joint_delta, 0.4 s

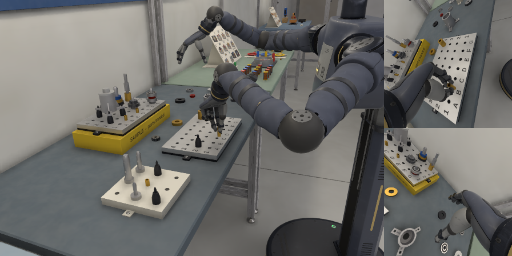R joints 76 52 -52 97 61 -87 34, 611 -300 221, 0 0 -100, 100 0 0, 96, tips 15 -12 123, 21 106 124, 4 106 125, -13 107 122, -28 104 102. L joints 62 49 -62 115 76 -71 0, 474 128 78, -5 9 -99, -49 87 10, 4, tips 15 -36 124, 24 -56 126, 6 -53 124, -10 -42 60, -21 -40 54. Torso joints 678. Base. Camera 425 1098 504, 13 -91 -40, -99 -12 -4

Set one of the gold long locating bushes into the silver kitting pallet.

R500500500501500499501500t500500500i500500500m500500500r500500500l500500500 L515386464473432471583496t502494498i499505498m500500500r500500500l499500501 B500500500
